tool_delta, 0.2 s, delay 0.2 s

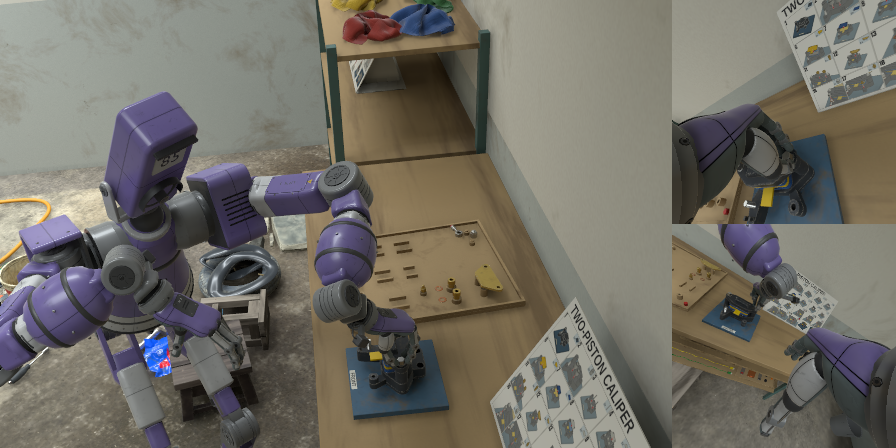R -298 925 1004, 1 100 0, 99 -1 -14, 96, tips 15 -12 123, 21 106 124, 4 106 125, -13 107 122. L 49 1073 1117, 6 100 4, -90 7 -43, 11, tips 15 -33 124, 24 -59 126, 6 -60 125, -10 -41 66. Base. Camera 2014, -4 55 83, 100 7 0

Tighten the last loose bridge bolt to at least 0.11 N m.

R500500500 L501501500500500500489t500491498i499508499m500506498r500500499 B500500500
